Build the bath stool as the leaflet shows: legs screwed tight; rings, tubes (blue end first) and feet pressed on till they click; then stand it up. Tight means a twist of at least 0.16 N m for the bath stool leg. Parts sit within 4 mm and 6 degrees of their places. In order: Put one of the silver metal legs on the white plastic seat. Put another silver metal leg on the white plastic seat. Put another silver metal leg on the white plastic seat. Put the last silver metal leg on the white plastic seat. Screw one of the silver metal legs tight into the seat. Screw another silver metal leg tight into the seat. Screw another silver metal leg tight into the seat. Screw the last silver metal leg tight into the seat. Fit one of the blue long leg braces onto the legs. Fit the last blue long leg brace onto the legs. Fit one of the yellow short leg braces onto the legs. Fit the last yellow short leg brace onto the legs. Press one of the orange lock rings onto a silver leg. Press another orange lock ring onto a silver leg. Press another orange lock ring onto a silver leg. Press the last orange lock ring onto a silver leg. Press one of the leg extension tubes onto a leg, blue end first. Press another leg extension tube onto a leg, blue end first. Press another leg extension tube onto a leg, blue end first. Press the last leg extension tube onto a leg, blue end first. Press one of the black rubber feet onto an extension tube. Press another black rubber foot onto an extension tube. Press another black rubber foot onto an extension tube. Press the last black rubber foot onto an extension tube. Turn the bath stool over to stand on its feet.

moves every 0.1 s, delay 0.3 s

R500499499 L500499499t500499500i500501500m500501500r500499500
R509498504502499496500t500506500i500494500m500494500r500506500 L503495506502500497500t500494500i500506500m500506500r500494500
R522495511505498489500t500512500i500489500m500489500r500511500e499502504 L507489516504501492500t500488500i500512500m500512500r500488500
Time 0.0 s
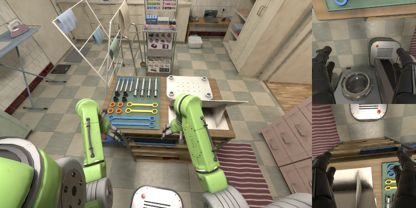C552 R527651317500600500401500514126t518426647i518574647m482574647r482426647e548614247 L432668326500600500599500486126t518574647i518426647m482426647r482574647e452625254 E508552

R534492519508496483500t500511500i500489500m500489500r500511500e498506505 L512481527507501487500t500489500i500512500m500512500r500488500
R543490526511495478500t500509499i500489499m500489499r500510499e498508505 L515475535509501483500t500491500i500511500m500511500r500489500
R548486528512494474500t500506500i500489500m500489500r500511500e498508505 L517471538510502480500t500494500i500511500m500511500r500489500
R548480529512493472500t500505500i500489500m500489500r500511500e498508504 L519468537510502479500t500495500i500511500m500511500r500489500
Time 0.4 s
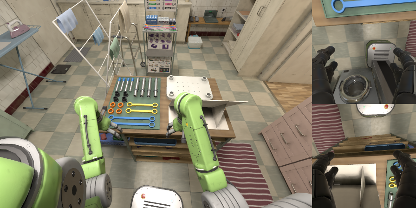C552 R534650321510599505401510512115t518435647i518565647m482565647r482435647e547614248 L434664331508600504599493485114t518565647i518435647m482435647r482565647e451624257 E508552

R546473528511493472500t500505500i500488500m500488500r500512500e498507504 L518469531509502482500t500495500i500511500m500511500r500489500
R543467526511493471500t500507500i500489500m500489500r500511500e498507504 L514473523507502485500t500493500i500511500m500511500r500489500
R539462525510492470500t500508500i500489500m500489500r500511500e498507503 L514473518507502485500t500492500i500511500m500511500r500489500
R534457525509492470500t500508500i500488500m500488500r500512500e498506503 L517469516507502484500t500491500i500511500m500511500r500489500
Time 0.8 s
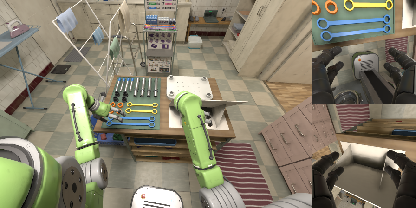C552 R555643334544587523410544507094t518443647i518553647m482553647r482447647e547618250 L442652347536592516592467480093t518557647i518448647m482448647r482552647e447618267 E508552

R529453524509492469500t500509500i500488500m500488500r500512500e498506503 L520463516508502483500t500491500i500512500m500512500r500488500
R524450523508491468500t500509500i500488500m500488500r500512500 L522456516508503480500t500491500i500512500m500512500r500488500e493492511
R517447522507491468500t500509500i500489500m500489500r500512500e500504501 L524452514508504479500t500492500i500512500m500512500r500488500e492495514
R510444521506491467500t500510500i500495500m500495500r500505500 L523450512508504479500t500490500i500505500m500505500r500494500e493495513
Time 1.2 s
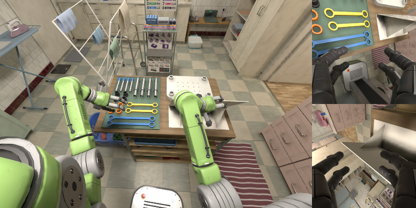C552 R572625346572557539436577506071t518452647i518539647m482539647r482461647e546619253 L450638356556579523582449473071t518547647i518461647m482461647r482539647e443614273 E508552

R502443520504490466500t500512500i500495500m500495500r500505500 L521453510507504480500t500488500i500505500m500505500r500495500
R495444520503490465500t500512500 L518459509506504482500t500488500
R487445519502489465500t500508498i500485496m500485496r500515496 L516464507506504485500t500492498i500515496m500515496r500485496
R479447519501489464500t500502500i500499500m500499500r500501500 L514469505505504487500t500498500i500501500m500501500r500499500
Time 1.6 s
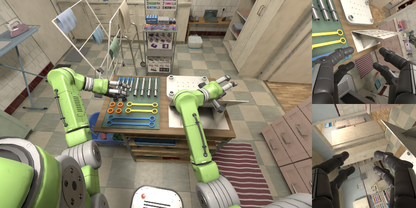C552 R579600356584516552478597507048t518464647i518528647m482528647r482472647e546620254 L460616363579555527562431462048t518536647i518472647m482472647r482528647e440610279 E508552

R470452518500489463500t500501500 L511474504504503489500t500499500
R463458519498489462500 L509478503503502491500
R456465519496489460500 L507484501502502494500
R451473519494490460500 L504493500501501497500
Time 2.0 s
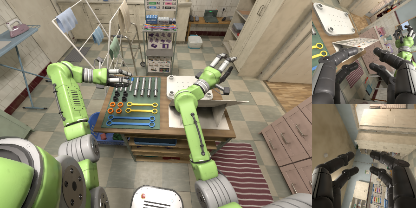C552 R570573366569469566534594508034t518473646i518523646m482523646r482477646e545622256 L468600366591534525542422453034t518527647i518477646m482477646r482523646e439606284 E508552

R448484519492490460500
R446494519491490459500
R446507519489491459500 L500500498
R448518519487492458500
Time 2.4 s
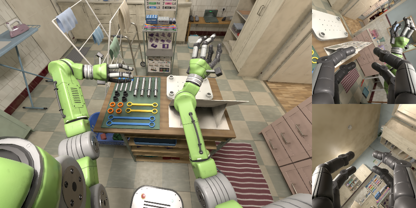C552 R552561374538447576574566508036t518474646i518526647m482526647r482474647e545622257 L469596367593528524537421451036t518526647i518474647m482474647r482525647e438606285 E508552

R453528517485493458500
R459538516484494459500
R470539512485495465500
R482535508487497473500
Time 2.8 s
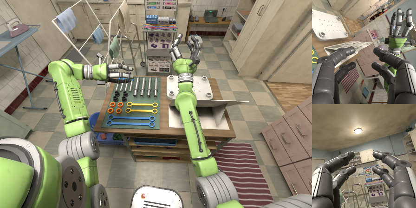C552 R528565384497451587599513511036t518474646i518526647m482526647r482474647e546620257 L469596367593528524537421451036t518526647i518474647m482474647r482525647e438606285 E508552

R490532505489498478500
R493532505488499479500
R498541505485500474500
R504551504483501468500
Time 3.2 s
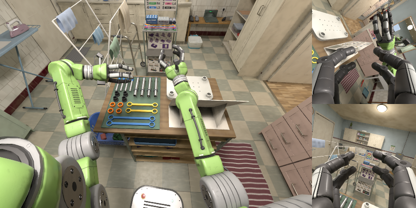C552 R515582390475477594594469517036t518474646i518526647m482526647r482474647e547610256 L469596367593528524537421451036t518526647i518474647m482474647r482525647e439606285 E508552

R513551504482503470500
R521543504483505477500
R527523507488506491500
R532504510494508504500
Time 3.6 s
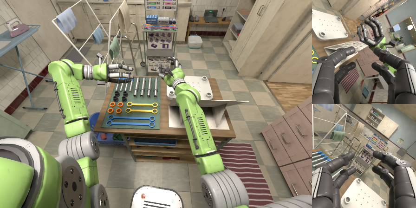C552 R516606393475514596572436528036t518474646i518526647m482526647r482474647e547609258 L469596367593528524537421451036t518526647i518474647m482474647r482525647e438606285 E508552

R540491513497511514500
R548487515498513519500
R554484515499514522500
R556483514500514523500
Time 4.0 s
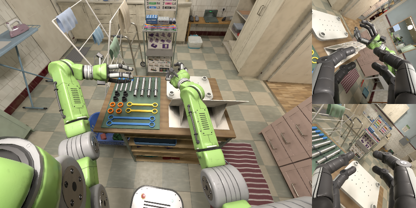C552 R528612397484526595573438529036t518474646i518526647m482526647r482474647e547608260 L469596367593528524537421451036t518526647i518474647m482474647r482525647e439606285 E508552

R555483511500514521500
R551484508500513519500
R541487505501510515500
R530491503502507511500
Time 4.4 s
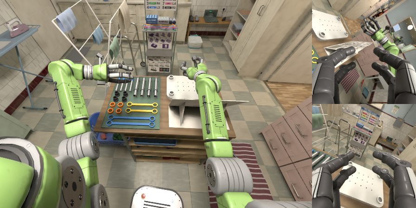C552 R554604404497524597595470510036t518474646i518526647m482526647r482474647e552604267 L469596367593528524537421451036t518526647i518474647m482474647r482525647e438606285 E508552

R516495500501504506500
R506496499500502502500
hold
hold
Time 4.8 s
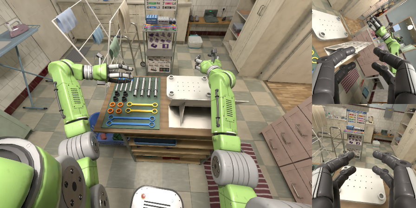C552 R568600406503522597599487500036t518474646i518526647m482526647r482474647e555602270 L469596367593528524537421451036t518526647i518474647m482474647r482525647e438606285 E508552

hold
R500500498
L501499498
hold
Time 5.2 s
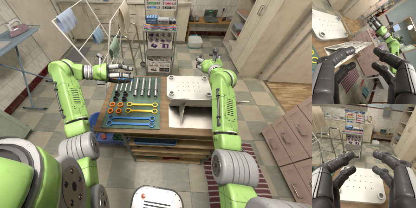C552 R568600406504523597599487499036t518474646i518526647m482526647r482474647e555602270 L469596367593528524537421451036t518526647i518474647m482474647r482525647e438606285 E508552

L501498498
hold
hold
hold
B501499500
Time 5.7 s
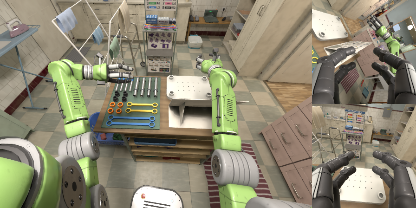C552 R568600406504523597599487499036t518474646i518526647m482526647r482474647e555602270 L469596367593528524537421451036t518526647i518474647m482474647r482525647e438606285 E508552

B502495498
B505488495
B508481492
B511474490
B513467488
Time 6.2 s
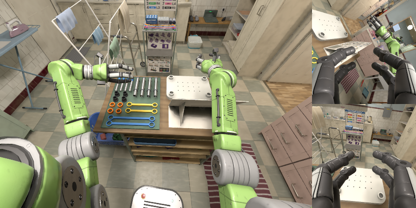C552 R568600406504523597599487499036t518474646i518526647m482526647r482474647e556602270 L470596367593528524536421451036t518526647i518474647m482474647r482525647e439606285 E508552

B515461485
B517457483
B519452481
B521447480
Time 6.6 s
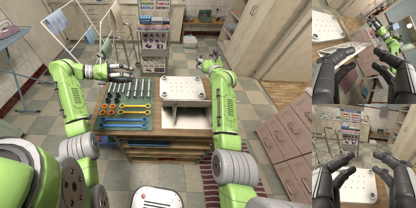C552 R569600406504523597599487499036t518474646i518526647m482526647r482474647e557602270 L470596367593528524536421451036t518526647i518474647m482474647r482525647e440606285 E508552

B522443478
B523440477
B525437476
B526435475
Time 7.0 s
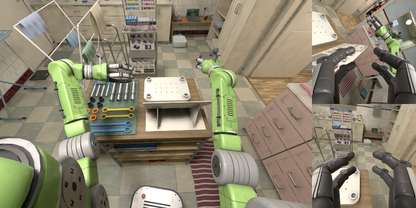C552 R568600406504523597599487499036t518474646i518526647m482526647r482474647e556602270 L470596367593528524536421451036t518526647i518474647m482474647r482525647e440606285 E508552

B526434474
B526433474
L500499497 B526433474
B525435475
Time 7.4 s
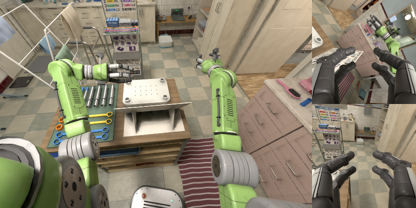C552 R568600406504523597599487499036t518474646i518526647m482526647r482474647e559602270 L470596367593528524537421451036t518526647i518474647m482474647r482525647e443606286 E508552

B525436475
B524438476
B523442478
B522445479
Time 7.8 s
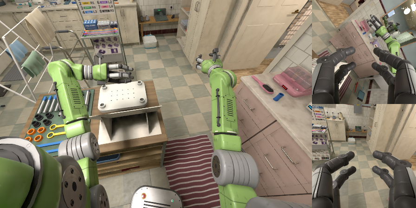C552 R568600406504523597599487499036t518474646i518526647m482526647r482474647e559602270 L469596366593528524537421451036t518526647i518474647m482474647r482525647e442606286 E508552

B520449480
B518454482
B516459484
B514465486
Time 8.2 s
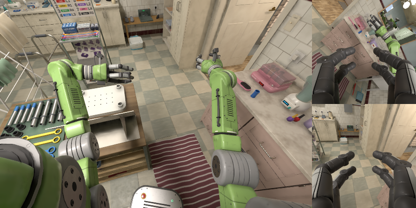C552 R568600406504523597599487499036t518474646i518526647m482526647r482474647e554602270 L469596366593528524537421451036t518526647i518474647m482474647r482525647e438606284 E508552

B512472489
B509478492
B507484494
B504491496
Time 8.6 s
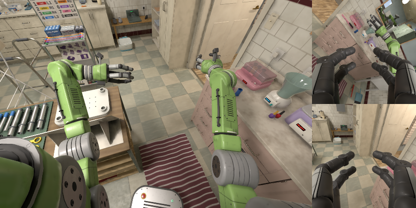C552 R568600406504523597599487499036t518474646i518526647m482526647r482474647e554602269 L469595366593528524537421451036t518526647i518474647m482474647r482525647e437606284 E508552

B503495500
B507492504
B517483510
B528473515
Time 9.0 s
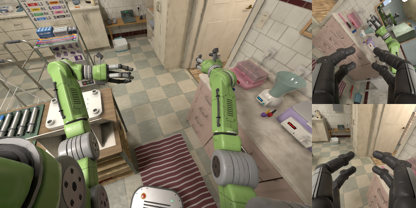C552 R567600406504523597599487499036t518474646i518526647m482526647r482474647e554602270 L469596366593528524537421451036t518526647i518474647m482474647r482525647e437606284 E508552

B535465518
B540460520
B542458522
B542459522
